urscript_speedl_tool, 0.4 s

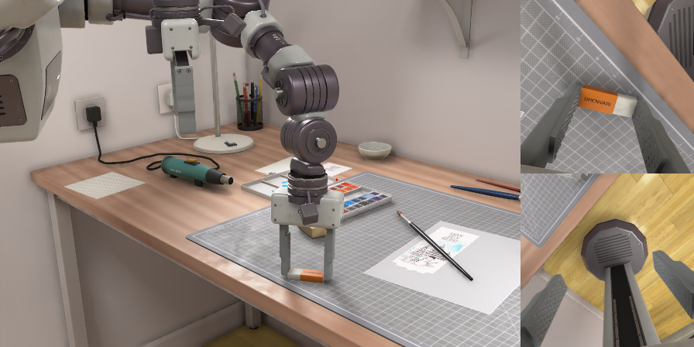R -117 216 924, 0 100 0, 18 0 -98, 104. L 60 500 968, -3 100 -8, -96 0 29, 60. Camera 511, -1 32 95, 100 3 0

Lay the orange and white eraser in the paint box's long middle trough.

speedl(in_tool([0.000, 0.000, 0.000, 0.00, 0.00, 0.00]), a=5) # right
rq_move(0) # right
speedl(in_tool([-0.024, -0.002, -0.077, 0.00, 0.00, -0.11]), a=5) # left
rq_move(117) # left
